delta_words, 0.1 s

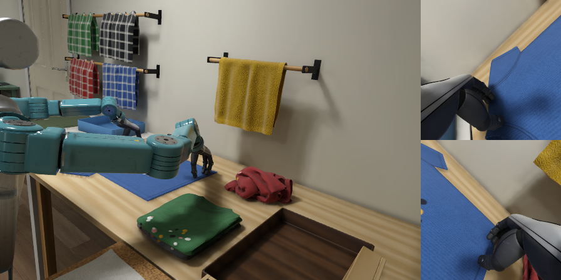R -3 446 1045, 0 100 0, 62 0 78, 39, tips 15 21 124, 21 74 125, 4 74 125. L -339 446 1316, 1 100 0, -63 1 -77, 38, tips 15 -20 124, 21 -73 125, 4 -74 125. Base. Camera 462, 2 28 96, 100 -8 0

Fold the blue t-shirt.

R down 2 tipaway 0 close 15t501512498i500493499m500496499 L down 3 tipaway 0 close 19t501486497i500509498m500504499
